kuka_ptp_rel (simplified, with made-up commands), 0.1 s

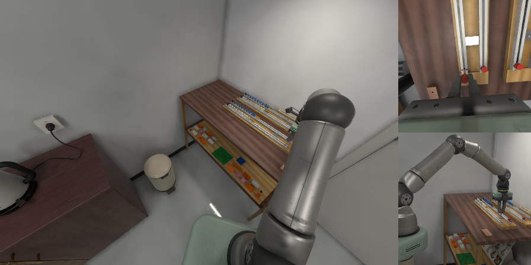R joints 8 48 -16 78 14 56 100, 631 -191 919, 0 0 -100, 80 -59 0, 16. Torso joints 536. Base. Camera 7 171 1545, 63 18 -75, 27 -96 0

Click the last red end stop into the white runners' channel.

PTP_REL {A1 0.12, A2 0.68, A3 0.13, A4 0.20, A5 0.20, A6 -0.87, A7 -0.19}
GRIP(0.0)
